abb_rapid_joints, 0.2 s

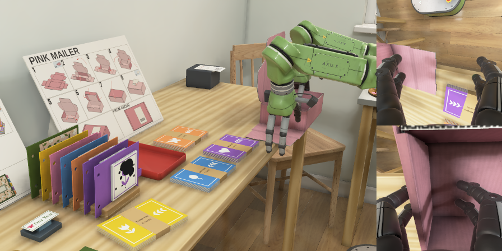R joints -15 -13 52 67 128 135 55, 464 -100 799, 0 -3 -100, 1 100 -3, 58, tips 19 -38 146, 18 37 146, -18 36 146, -18 -38 146. L joints 27 -29 77 53 77 -144 -56, 410 278 830, -1 -37 -93, 3 93 -37, 126, tips 18 72 147, 18 -72 147, -18 -72 147, -18 72 147. Torso joints 686. Base. Camera 124 1471 1278, 41 -84 -34, -89 -45 2
T_ROB_R: MoveAbsJ [-15.4,-13.3,52.3,67.0,127.7,135.0,54.9], vmax, fine, tool0;
T_ROB_R: g_MoveTo 58.4;
T_ROB_R: Set_thumb [18.6,-37.8,146.4];
T_ROB_R: Set_index [18.4,36.5,146.1];
T_ROB_R: Set_middle [-18.4,36.5,146.2];
T_ROB_R: Set_ring [-18.4,-37.5,146.4];
T_ROB_L: MoveAbsJ [27.3,-28.7,77.1,52.7,77.2,-144.2,-56.2], vmax, fine, tool0;
T_ROB_L: g_MoveTo 126.1;
T_ROB_L: Set_thumb [18.0,71.9,146.7];
T_ROB_L: Set_index [18.4,-71.9,146.6];
T_ROB_L: Set_middle [-18.4,-71.8,146.8];
T_ROB_L: Set_ring [-18.4,71.9,146.8];
Set_torso [685.7];
Set_base [0.0,0.0,0.0];

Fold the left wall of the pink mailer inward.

T_ROB_R: MoveAbsJ [-16.0,-12.8,51.4,66.3,127.3,134.3,55.9], vmax, fine, tool0;
T_ROB_R: g_MoveTo 64.1;
T_ROB_R: Set_thumb [18.6,-38.0,146.4];
T_ROB_R: Set_index [18.4,42.5,148.1];
T_ROB_R: Set_middle [-18.4,42.5,147.3];
T_ROB_R: Set_ring [-18.4,-37.9,146.5];
T_ROB_L: MoveAbsJ [35.1,-21.3,69.8,47.7,78.5,-143.6,-64.6], vmax, fine, tool0;
T_ROB_L: g_MoveTo 125.8;
T_ROB_L: Set_index [18.4,-70.9,146.6];
T_ROB_L: Set_middle [-18.4,-71.7,146.8];
T_ROB_L: Set_ring [-18.4,71.8,146.9];
